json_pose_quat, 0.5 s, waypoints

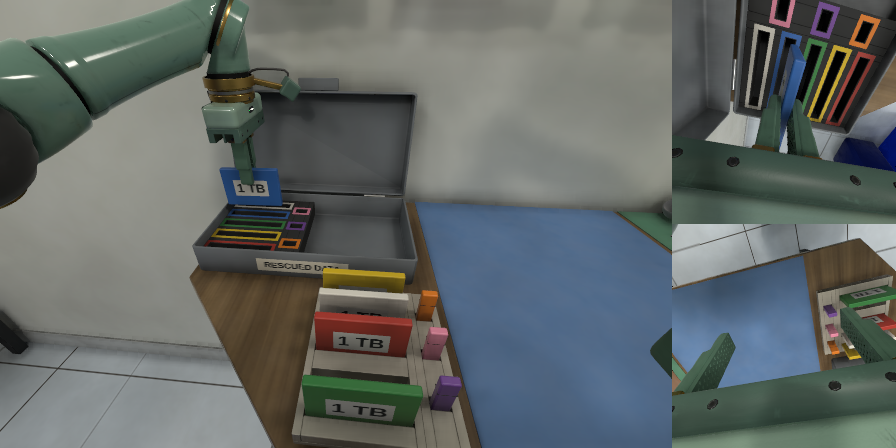R 377 -165 231, 0 0 -100, 0 100 0, 110. L 743 201 116, 1 -1 -100, -100 -1 -1, 9. Base. Head 6 34. Camera 317 9 317, 82 8 -56, 10 -100 0
{"right": {"position": [0.377, -0.165, 0.231], "rotation": [0.001, 0.000, -1.000, 0.000], "gripper": 0.110}, "left": {"position": [0.743, 0.201, 0.116], "rotation": [0.000, 0.710, -0.704, 0.006], "gripper": 0.009}, "base": [0.000, 0.000, 0.000], "head": [0.099, 0.599]}

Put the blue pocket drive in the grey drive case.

{"left": {"position": [0.746, 0.199, 0.103], "rotation": [0.001, 0.713, -0.701, 0.006], "gripper": 0.000}, "head": [0.102, 0.599]}
